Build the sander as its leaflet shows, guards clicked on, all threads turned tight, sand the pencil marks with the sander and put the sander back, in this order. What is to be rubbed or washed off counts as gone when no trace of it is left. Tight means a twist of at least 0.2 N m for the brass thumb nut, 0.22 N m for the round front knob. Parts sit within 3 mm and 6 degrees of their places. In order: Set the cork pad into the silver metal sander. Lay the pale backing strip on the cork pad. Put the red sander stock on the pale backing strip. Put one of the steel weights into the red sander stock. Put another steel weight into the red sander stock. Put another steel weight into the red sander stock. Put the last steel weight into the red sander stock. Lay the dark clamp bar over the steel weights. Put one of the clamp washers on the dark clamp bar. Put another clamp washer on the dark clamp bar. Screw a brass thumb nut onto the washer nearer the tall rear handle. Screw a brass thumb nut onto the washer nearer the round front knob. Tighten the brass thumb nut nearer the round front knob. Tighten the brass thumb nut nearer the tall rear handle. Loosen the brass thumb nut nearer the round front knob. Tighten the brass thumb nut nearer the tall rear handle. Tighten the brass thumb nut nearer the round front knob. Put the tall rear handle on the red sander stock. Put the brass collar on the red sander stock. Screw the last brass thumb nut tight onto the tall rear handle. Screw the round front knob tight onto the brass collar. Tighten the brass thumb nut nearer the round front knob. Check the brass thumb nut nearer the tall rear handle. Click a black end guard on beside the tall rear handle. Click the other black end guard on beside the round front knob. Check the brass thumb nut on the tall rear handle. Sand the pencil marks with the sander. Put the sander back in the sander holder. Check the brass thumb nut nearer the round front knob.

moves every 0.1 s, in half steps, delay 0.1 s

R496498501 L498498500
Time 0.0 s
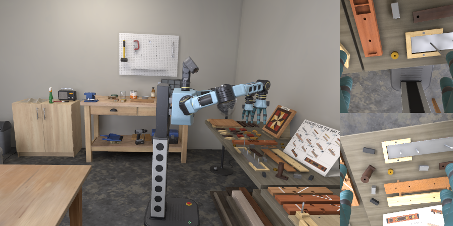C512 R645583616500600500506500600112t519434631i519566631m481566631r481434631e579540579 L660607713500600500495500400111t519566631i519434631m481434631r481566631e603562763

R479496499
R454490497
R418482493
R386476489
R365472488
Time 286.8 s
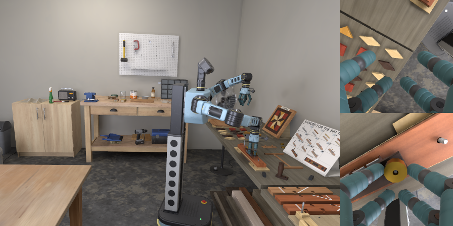C512 R650646638500600500458500409026t519478631i519520631m481509631r481492631e597575585 L658578735500600499417500445048t519532631i519468631m481487631r481512631e623548799

Rm500495500r500504500
Rt500510497i500487496m500488494r500513493
Rt500520492i500471487m500474483r500527482
Rt500529485i500460475m500464469r500537468
Rr500536470
Ri500462475m500464470r500536470
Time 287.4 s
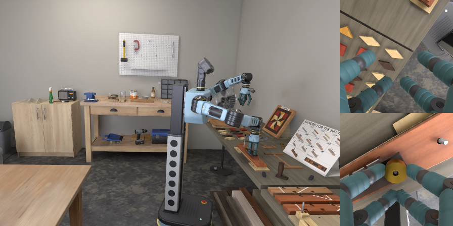C512 R651646638500600500458500409019t519482630i519517630m481505630r481496630e597575585 L658578735500600499417500445048t519532631i519468631m481487631r481512631e623548799

Rm500465471
Rt499526487
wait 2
R494498501500506500500
R495496503500514500500
R495496503500520500500
R497498505502526500500
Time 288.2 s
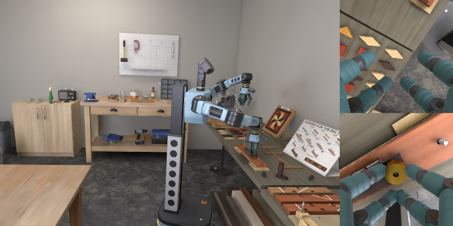C512 R651646638500600499455500411018t518482630i519517630m481505630r481496630e597575585 L658578735500600499417500445048t519532631i519468631m481487631r481512631e623548799

R499498504502530500500
R499498506500532500500
R499496506500536500500
R499498506500540500500
R499498506500542500500
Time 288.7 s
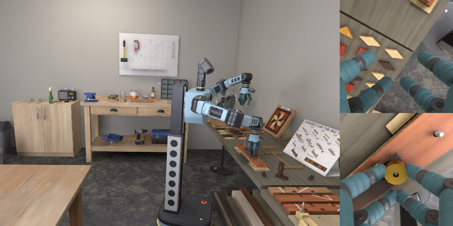C512 R651646639500600500437500422018t518482630i519517630m481505630r481496630e598576586 L658578735500600499417500445048t519532631i519468631m481487631r481513631e623548799

R501496506500544500500
R501496506500544500500
R501498506500544500500
R501498506500544498500
R503498505500544498500e505498505
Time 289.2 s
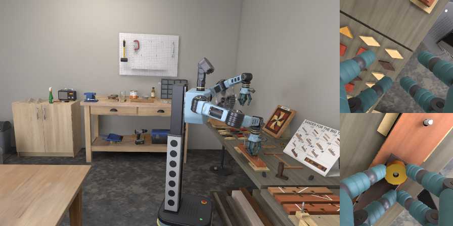C512 R652646639499600500418499443018t518483630i519517630m481505630r481496630e599577587 L658578735500600499417500445048t519532631i519468631m481487631r481512631e623548799

R503498505500544500500
R503498505500544500500
R503498505500544500500
R503498505500544498500
R505498505500544498500
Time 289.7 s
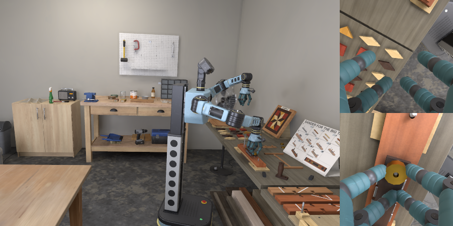C512 R653646640499600500405499470018t518483630i519517630m481505630r481496630e599577587 L658578735500600499417500445048t519532631i519468631m481487631r481513631e623548799

R505498505500544500500
R505498503500544500500
R505498503500544500500
R505496503500544500500
R505496503500544498500
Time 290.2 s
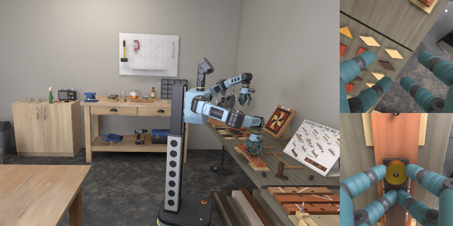C512 R654646640499600500400499499018t518483630i519517630m481505630r481496630e600578588 L658578735500600499417500445048t519532631i519468631m481487631r481513631e623548799

R507496502500544498500i499461475
R507498502500544498500
R506498501500544500500
R506496501500544500500
R506496501500544500500
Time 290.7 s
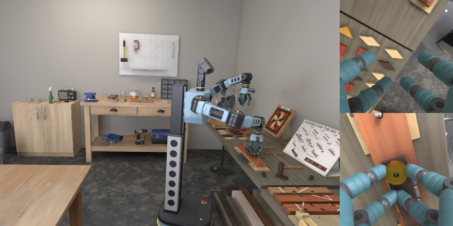C512 R655646640500600500404499528018t518483630i519517630m481505630r481496630e600578589 L657578735500600499417500445048t519532631i519468631m481487631r481512631e623548799

R506496501500544500500
R506496501500544500500
R506496499500544498500t501525488i499461474
R506496499500544498500e505498505
R506496499500544498500i499461474
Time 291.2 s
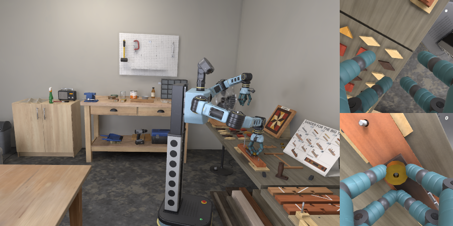C512 R656646639499600500416499555018t519483629i519517630m481505630r481496630e600579589 L657578735500600499417500445048t519532631i519468631m481487631r481512631e623548799

R506496499500544500500i499461474
R506496499500544500500
R505496497500544500500
R505496497500542500500
R505496497500532498500
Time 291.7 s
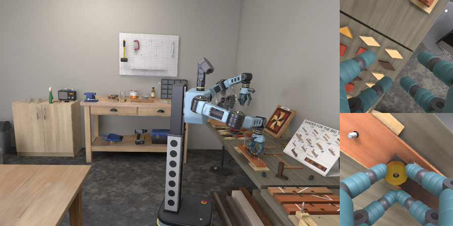C512 R657646639499600500436499577017t519483629i519517630m481505630r481496630e600579589 L658578735500600499417500445048t519532631i519468631m481487631r481512631e623548799

R504496499
hold
hold
hold
hold
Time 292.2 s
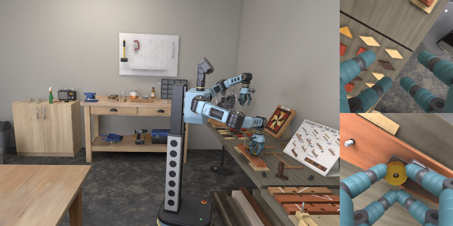C512 R657647638499600500444500583017t519483629i519517630m481505630r481496630e600579589 L658578735500600499417500445048t519532631i519468631m481487631r481512631e623548799

R498500500500500500500
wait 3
R498498500500500500500
hold
Rm500466471r500535470
hold
Rt500517493i500471484m500475482r500526481
Rt500505499i500491497m500494496r500506496
Rt500499500i500501500m500505500r500495500
Rt500497500i500503500m500507500r500493500
R500500500t500495500i500505500m500510501r500490501
Rt500490500i500510500m500519501r500481501
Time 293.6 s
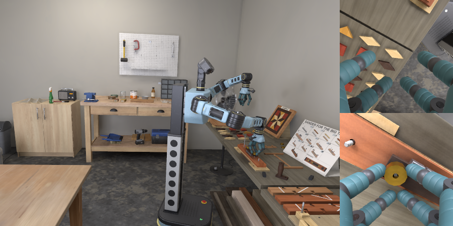C512 R657646638499600500443500582024t519480630i519520630m481511630r481489630e600579589 L658578735500600499417500445048t519532631i519468631m481487631r481513631e623548799

Rt499490501i500512501m500516501
Rt499497501i500506501m500513501
Rt500502501i500499501m500509501r500495500
Rt500504500m500506501
Rt500502500
